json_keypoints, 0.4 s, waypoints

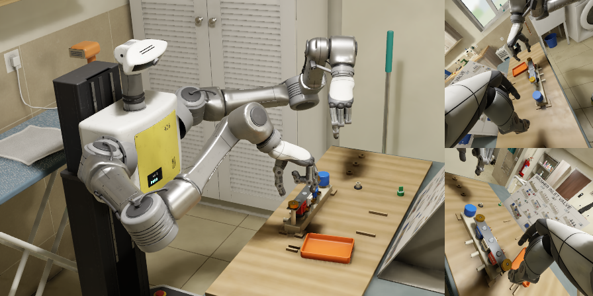R 607 -93 142, 3 2 -100, 87 48 4, 39, tips 12 12 134, 17 88 136, 7 47 80, -11 44 71. L 604 201 186, 1 -2 -100, -34 94 -2, 33, tips 13 -16 134, 16 -83 136, 6 -47 80, -11 -43 71. Base. Camera 1183 -1477 954, -45 79 -42, 88 47 -6
{"right": {"points": [602.9, -95.3, 261.4, 581.1, -107.6, 140.4, 633.0, -79.0, 142.6], "thumb": [12.3, 11.8, 133.8], "index": [16.6, 88.0, 135.6], "middle": [6.6, 46.9, 80.4], "ring": [-10.8, 43.9, 71.1]}, "left": {"points": [603.2, 203.2, 305.5, 595.2, 225.8, 185.1, 612.9, 176.3, 186.0], "thumb": [12.9, -16.0, 134.1], "index": [16.3, -82.7, 135.5], "middle": [6.4, -46.8, 80.0], "ring": [-10.8, -43.2, 71.3]}, "base": [0.0, 0.0, 0.000]}

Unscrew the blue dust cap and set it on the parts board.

{"right": {"points": [603.1, -95.4, 261.3, 584.8, -105.8, 140.4, 629.6, -81.0, 142.3], "thumb": [13.5, 16.2, 133.8], "index": [15.6, 79.7, 135.6], "middle": [6.2, 46.6, 80.3]}, "left": {"points": [602.8, 176.3, 287.7, 606.1, 198.2, 167.0, 598.6, 147.7, 168.5], "thumb": [13.1, -18.3, 133.8], "index": [16.3, -83.4, 135.7], "middle": [7.4, -46.8, 80.3], "ring": [-10.8, -44.1, 71.6]}}
